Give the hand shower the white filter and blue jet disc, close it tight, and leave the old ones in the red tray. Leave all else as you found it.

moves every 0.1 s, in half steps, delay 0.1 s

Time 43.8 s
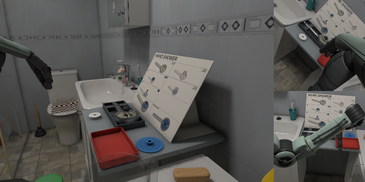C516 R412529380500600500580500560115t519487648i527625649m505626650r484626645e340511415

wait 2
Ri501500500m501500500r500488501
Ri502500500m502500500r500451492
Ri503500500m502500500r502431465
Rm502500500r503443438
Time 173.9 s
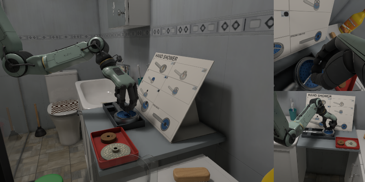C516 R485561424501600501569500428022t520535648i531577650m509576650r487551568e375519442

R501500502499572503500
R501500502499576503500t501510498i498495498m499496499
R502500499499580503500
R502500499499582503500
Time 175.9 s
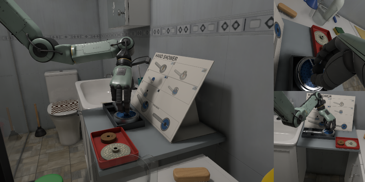C516 R485562424499600500490500400027t519532649i530579650m508578650r487551568e401505448

R498500501501420497500m500502500r500499502
R500500500501422497500r500498506
R500500500499426498500r500499506
R500502500499430498500r500499507
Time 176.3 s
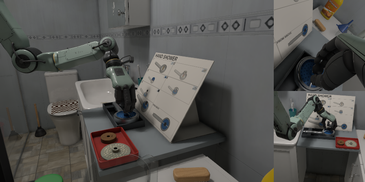C516 R485562424499600500549500413030t519531649i530580650m508580650r487550572e383516445

R500502500502432499500i500501500r500499506
R500500500502436499500
R500500500501440497500r500499502
R500500500501440497500r500500501
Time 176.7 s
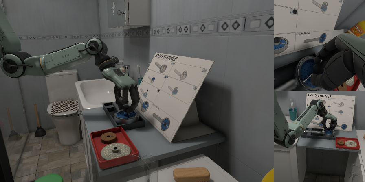C516 R485562424499600499585500448030t519531649i530581650m508580650r487549579e373520441

R500500500502440499500r500500501
R500500500502440499500
R502500499502438499500
R501500497503438501500
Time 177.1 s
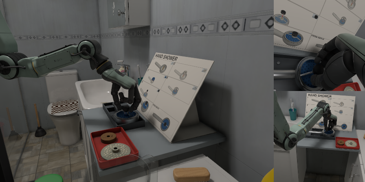C516 R485562424500600499600500492031t519531649i530581650m508580650r487548580e371520438

R499500498503438501500
R500500500502438499500
R500500500502436499500
R502500499503432501500
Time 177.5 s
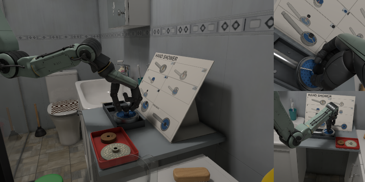C516 R485562424501600499592500539031t519531649i530581650m508580650r487548580e376518433

R502500499503428501500
R502500499501426502500
R500498500501424502500
R500498500501422502500
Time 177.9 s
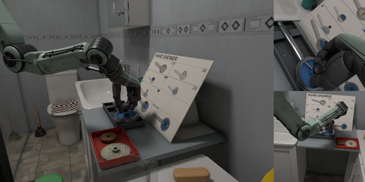C516 R485563424501600499558500582031t519531649i530581650m508580650r487548580e388512426

R500498500501426502500
R500498500501432504500
R500498500501444502500
R500496500501470502500
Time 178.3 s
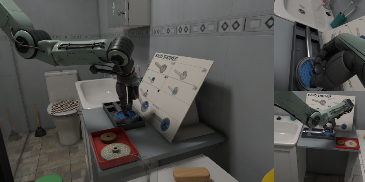C516 R485563424501600500507500600031t520531649i530581650m508580650r487548580e405499421

hold
R498498501
hold
Rt500503500i500499500m501497500
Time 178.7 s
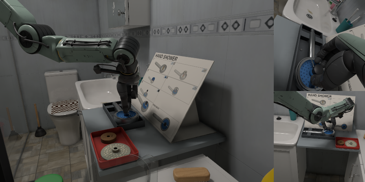C516 R485562424500600500499500600031t520531649i530581650m508580650r487548580e409495420

Rt500505500i500496500m501495500
Rt500505500m500495500
R500500500500502500500t500499500i500496500m500495500
R500500500500504500500i500496501m500499500
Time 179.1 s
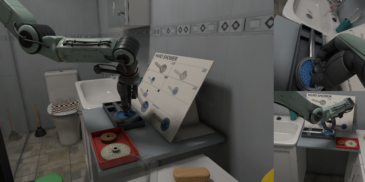C516 R485562424500600500499500600024t520533649i530577650m508576650r487548580e409495420

R500502500500506500500m500500499
R500502500500512500500i500495500
R500500500500522500500t500506499i500498499m500496499
R500500500500536500500t501510498i500497498m500494499r500500497
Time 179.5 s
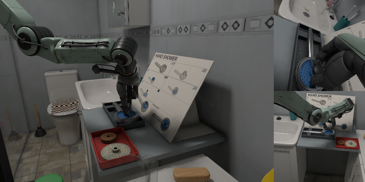C516 R485562424500600500507500600025t519531649i531574651m508576650r487548580e408496420

R500500500500556500500t501510498r500500496
R498500501500572500500t501510498i499496499
R498500501499576498500t501510498i499496499m499495498r500500497
R498500501499576498500t502512498i499495499m499494498r500500497
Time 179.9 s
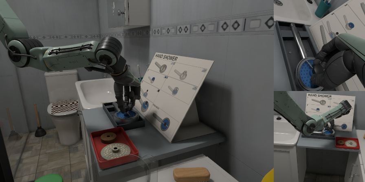C516 R485562424499600500550500586022t519533649i531574650m509575650r487548576e396507423

R500500500500574500500t502512497r500500497
R500500500500572500500i499495498r500501497
R500500500497568499500m500493497r500501497
R498500501497566499500r500501497
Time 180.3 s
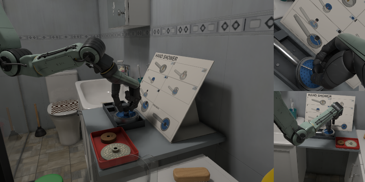C516 R485562424499600501589500546021t520534649i531575650m508575650r487549572e381516430

R498500501499564498500
R500500500500562500500t500511497r500501498
R500500500498560501500
R500500500498560501500
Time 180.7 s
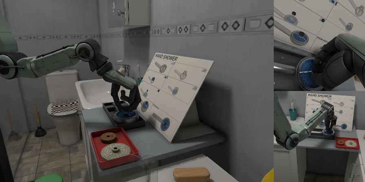C516 R485562424500600501600500499021t520534649i531575650m508574650r487550569e372520435

R499500503498560501500r500501499
R499500503498560501500
R500500500498560501500
R500500500498562501500
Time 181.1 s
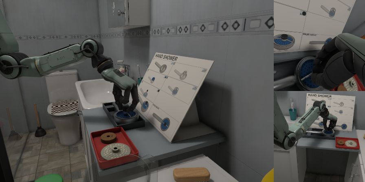C516 R485562424500600501589500455021t520534649i531575650m508574650r487551568e371520440

R500500500498566501500
R500500500499566503500
R500500500501570502500
R500500500500574500500
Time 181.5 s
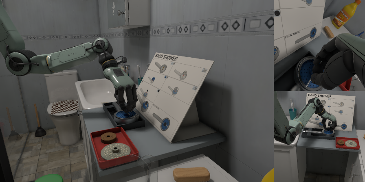C516 R485563424500600501556500417021t520534649i531574649m508574650r487551568e377518443

R501500502498576501500
R501498502499578503500
R500498500501580502500
R500498500501578502500
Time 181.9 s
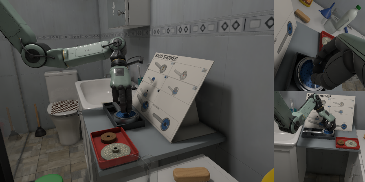C516 R485563424501600500500500400021t520534648i531574649m508574650r487551568e392511447

R500498500501572502500
R500498500501568502500
R500498500501548502500
hold
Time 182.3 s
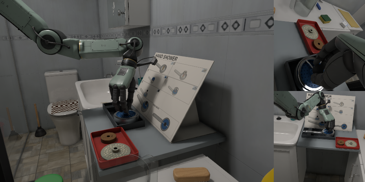C516 R485563424500600500449500414021t520534648i531574649m508574650r487551568e410498448

Rt500510497i499496499
R497498499500500500500t500507499i499497500m500495498
hold
R500498500t500508498
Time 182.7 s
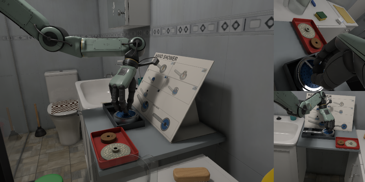C516 R485562424500600500446500416022t519533649i530574650m508574650r487551568e413495447

Rt500507498i500498499m500496498
R500500500500498500500t500503499i500499499m500498499
R500500500500496500500t500499500i500501500m500501500
R499498498500484500500
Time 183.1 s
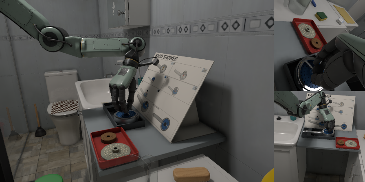C516 R485563424500600500447500415023t520533649i531575650m508574650r487551568e412495447

R499500498500470500500t500499500i500501500m500501500
R500502500502452499500t500499500i500501500m500501500
R500500500500434500500t500498500i500503500m500503500
R500500500499424498500t500497500i500504500m500504500
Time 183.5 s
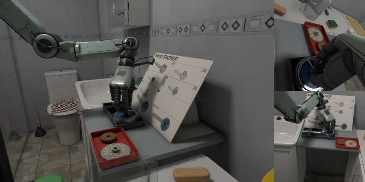C516 R485563424499600501473500404026t520531649i530576650m508576650r487551568e406501448

R500500500499420498500m500503500
R499500498499418498500t500499500i500503500m500503500r500498504
R499502498500422500500t500502500r500499506
R497502499502426499500i500501500m500501500r500499506
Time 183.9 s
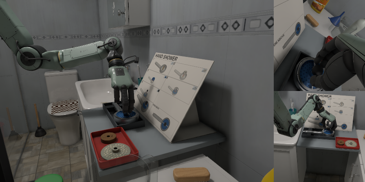C516 R485562424499600500533500406033t519529649i530581650m508581650r487550570e388513446

R500500500501428497500t500502500r500499507
R500500500501432497500
R500500500501436497500r500499504
R500500500501438497500
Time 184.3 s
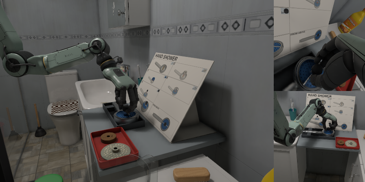C516 R485562424499600500577501436031t520531649i530581650m508581650r487549578e375519442

R500502500502438499500
R502500499502440499500
R502500499502440499500
R500500500502440499500
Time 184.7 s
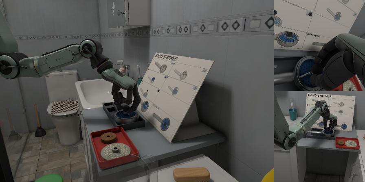C516 R485562424499600499598500478031t520531649i530581650m508581650r487548579e371520439

R500500500502438499500
R502502499502438499500
R502500499503438501500
R502500499503436501500
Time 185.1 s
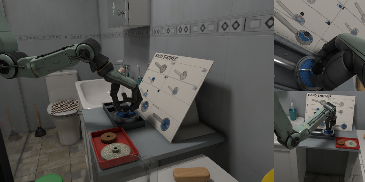C516 R485563424500600499597500525031t520531649i530581650m508581650r487548579e374519434

R502500499503432501500
R500500500503430501500
R499498498503428501500
R500498500503424501500
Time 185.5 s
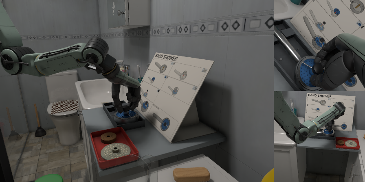C516 R485563424500600499571500571031t520531649i530581650m508581650r487548579e384514428

R502498499501422502500
R502498499501428502500
R500498500501432502500
R498498501501440502500
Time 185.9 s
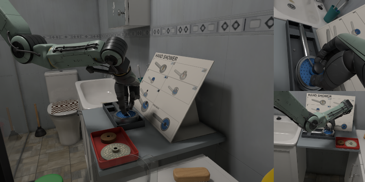C516 R485563424501600500521500598031t520531649i530581650m508581650r487548579e400503422

R500496500501466502500
R500498500501490502500
hold
hold
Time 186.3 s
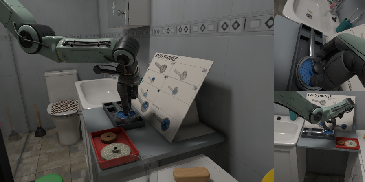C516 R485563424500600500499500600031t520531649i530581650m508581650r487548579e409495420

Rt500502500i500498500m500498500
Rt500505500i500495500m500495500
Rt500505500i500495500m500495500
R500500500500502500500t500505500i500499500m500495500
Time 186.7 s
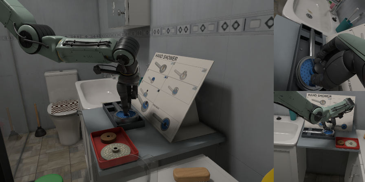C516 R485563424500600500500500600025t520534649i531578650m508578650r487548579e409495420

R500500500500506500500t500502499i500498499m500499499
R500500500500510500500t500506498i500496499m500498499r500500499
R500500500500518500500t501510497i499494499m500496498r500500496
R500500500500532500500t501508498i499496499m500496499
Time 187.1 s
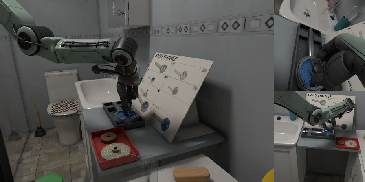C516 R485563424500600500506500600023t519535648i531577650m508577650r487548579e408496420

R500500500500552500500i499496499r500500496
R500500500500568500500t502508498r500500497
R498500501499574498500t502510498i499495499m500495498r500500497
R498500501499574498500t502511498i499494499r500501497
